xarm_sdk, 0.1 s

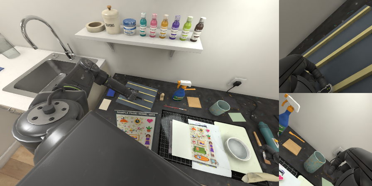R 378 -379 234, 28 9 -96, 91 28 30, 22, tips 14 15 90, 14 63 92, 6 37 62, -8 34 55, -18 33 50. L 480 292 9, 1 0 -100, -93 -38 -1, 3, tips 14 -27 90, 16 -48 91, 5 -37 55, -8 -33 49, -18 -34 45. Base. Head 31 54. Camera 114 38 698, 49 30 -81, 52 -85 0
right.set_servo_cartesian([378.3, -378.8, 234.2, 162.8, -0.1, 107.0])
right.set_gripper_position(233)
right.move_thumb(13.7, 15.4, 90.3)
right.move_index(13.6, 63.5, 91.7)
right.move_middle(5.6, 36.6, 61.9)
right.move_ring(-8.3, 33.8, 55.3)
right.move_little(-17.9, 32.6, 49.8)
left.set_servo_cartesian([480.3, 292.5, 9.0, -179.6, -0.1, -68.0])
left.set_gripper_position(33)
left.move_thumb(14.2, -26.8, 90.0)
left.move_index(15.8, -48.4, 91.0)
left.move_middle(5.5, -36.6, 54.6)
left.move_ring(-8.1, -33.1, 49.4)
left.move_little(-17.9, -33.6, 44.7)
base.move(0.0, 0.0, 0.0)
head.move(31.5, 54.4)

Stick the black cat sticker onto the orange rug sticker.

right.set_servo_cartesian([378.1, -378.9, 234.2, 162.8, -0.1, 107.0])
right.set_gripper_position(238)
right.move_thumb(13.7, 15.2, 90.3)
right.move_index(13.7, 63.1, 91.8)
right.move_middle(5.6, 36.6, 62.0)
right.move_ring(-8.3, 33.9, 55.2)
right.move_little(-17.8, 32.6, 49.8)
left.set_servo_cartesian([480.1, 292.0, 28.9, -179.6, -0.1, -68.0])
left.set_gripper_position(0)
left.move_thumb(14.7, -32.5, 87.6)
left.move_index(16.4, -43.0, 87.8)
left.move_middle(5.5, -36.5, 53.7)
left.move_ring(-8.1, -33.6, 48.4)
left.move_little(-17.8, -34.0, 43.9)
head.move(31.4, 54.4)
